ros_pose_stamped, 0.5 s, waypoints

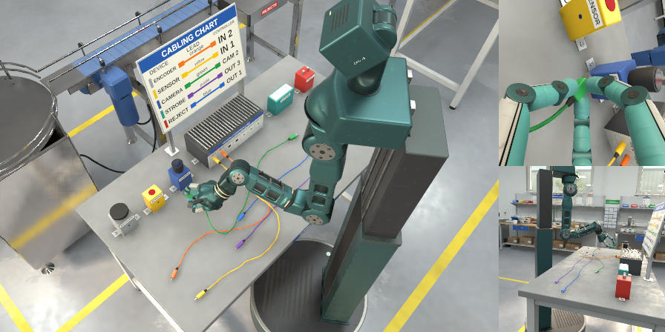R 475 -38 87, 72 -28 -63, -2 -92 38, 12, tips 0 -14 150, 12 7 154, -13 7 151. Base. Camera 168 665 1311, 9 -57 -82, -99 -15 0
pose: {position: {x: 0.4754, y: -0.0376, z: 0.0868}, orientation: {x: 0.901, y: 0.067, z: 0.388, w: 0.183}}
gripper: {position: 0.0115}
thumb: {thumb_x: 0.0000, thumb_y: -0.0138, thumb_z: 0.1504}
index: {index_x: 0.0121, index_y: 0.0070, index_z: 0.1540}
middle: {middle_x: -0.0125, middle_y: 0.0072, middle_z: 0.1507}
base: {forward: 0.0000, left: 0.0000, turn_left: 0.000}

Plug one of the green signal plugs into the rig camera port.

pose: {position: {x: 0.4753, y: -0.0866, z: 0.0589}, orientation: {x: 0.892, y: -0.045, z: 0.377, w: 0.244}}
gripper: {position: 0.0153}
thumb: {thumb_x: 0.0000, thumb_y: 0.0121, thumb_z: 0.1335}
index: {index_x: 0.0117, index_y: 0.0070, index_z: 0.1538}
middle: {middle_x: 0.0202, middle_y: -0.0115, middle_z: 0.1234}
base: {forward: 0.0002, left: 0.0000, turn_left: 0.000}
